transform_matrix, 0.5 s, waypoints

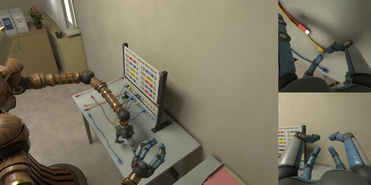R 714 -445 1199, 82 38 42, 57 -51 -64, 49, tips 0 -34 179, 35 0 179, 0 34 179, -35 0 179. L 658 -101 818, 0 0 -100, 99 14 0, 20, tips 0 20 163, 145 0 159, -1 -20 162, -146 0 158. Base. Camera 374 -921 2049, 33 68 -65, 91 -42 2
right matrix: 0.028 0.568 0.822 0.714 -0.769 -0.513 0.381 -0.445 0.638 -0.643 0.423 1.199; gripper: 0.049; thumb: 0.000 -0.034 0.179; index: 0.035 0.000 0.179; middle: 0.000 0.034 0.179; ring: -0.035 0.000 0.179
left matrix: -0.143 0.990 -0.002 0.658 0.990 0.143 0.000 -0.101 0.000 -0.002 -1.000 0.818; gripper: 0.020; thumb: 0.000 0.020 0.163; index: 0.145 0.000 0.159; middle: -0.001 -0.020 0.162; ring: -0.146 0.000 0.158
base: 0.000 0.000 0.000

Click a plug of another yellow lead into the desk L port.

right matrix: 0.026 0.564 0.826 0.714 -0.764 -0.521 0.380 -0.445 0.645 -0.641 0.417 1.199
left matrix: -0.122 0.992 -0.004 0.654 0.992 0.122 0.001 -0.100 0.001 -0.004 -1.000 0.810; index: 0.146 0.000 0.158; middle: -0.001 -0.020 0.163
base: 0.000 0.000 0.001
